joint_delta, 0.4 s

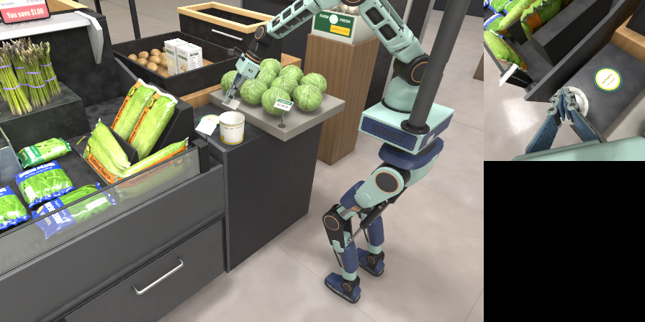R joints -53 41 -29 94 65 35 104, 552 413 993, 26 46 -85, 87 -50 -1, 0. Torso joints 393. Camera -410 1216 1584, 60 -55 -58, -67 -74 0

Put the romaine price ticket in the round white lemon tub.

R547566566512614440369501
